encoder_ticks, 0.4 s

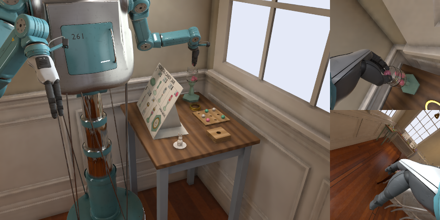R joints 32 26 -26 128 22 -109 38, 432 -189 1212, 0 0 -100, 100 0 0, 96, tips 15 -12 123, 21 106 124, 4 106 125. L joints -39 15 82 92 7 -86 73, -167 687 1040, 0 0 -100, 83 -55 0, 15, tips 15 -32 124, 21 -62 125, 4 -62 125. Torso joints 542. Base. Camera 1203 -237 1559, -79 41 -46, 46 89 1
2415,2344,1754,3502,2297,806,2478,96,15,-12,123,21,106,124,4,106,125,1606,2217,2976,3093,2122,1067,2875,15,15,-32,124,21,-62,125,4,-62,125,542,0,0,2048

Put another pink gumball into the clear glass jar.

2415,2344,1754,3502,2297,805,2478,96,15,-12,123,21,106,124,4,106,125,1613,2213,2973,3033,2112,1130,2872,0,16,-42,121,20,-55,123,4,-57,124,542,0,0,2048
